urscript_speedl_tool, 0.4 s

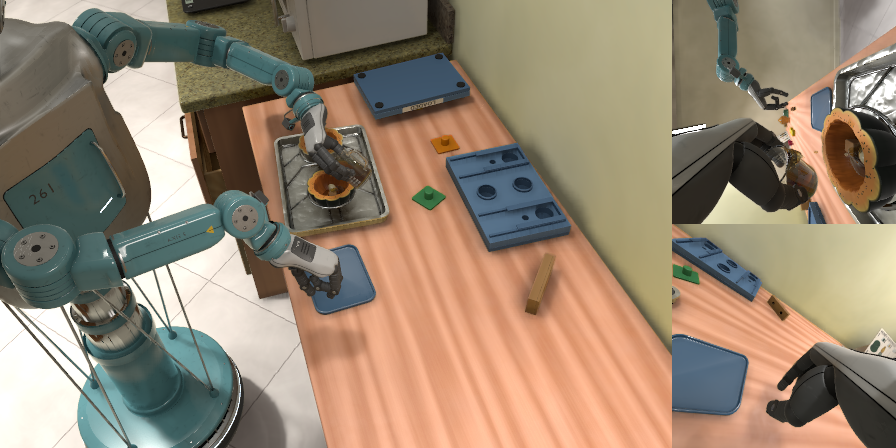R -104 867 663, 0 100 0, 98 0 -20, 9, tips 15 30 125, 15 64 126, 6 43 74. L -51 850 958, 70 64 -32, 19 27 94, 41, tips 17 -16 125, 21 -72 125, 4 -72 126. Base. Camera 969, -6 72 69, 100 9 0

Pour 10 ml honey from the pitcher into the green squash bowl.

speedl(in_tool([0.000, 0.000, 0.000, 0.00, 0.00, 0.00]), a=5) # right
rq_move(230) # right
set_thumb([0.000, 0.000, 0.000]) # right
set_index([0.000, 0.000, 0.000]) # right
set_middle([0.000, 0.000, 0.000]) # right
speedl(in_tool([-0.002, 0.001, -0.008, -0.23, 0.67, -0.01]), a=5) # left
rq_move(185) # left
set_thumb([0.000, 0.000, 0.000]) # left
set_index([0.000, 0.000, 0.000]) # left
set_middle([0.000, 0.000, 0.000]) # left
set_base([0.000, 0.000, 0.000])
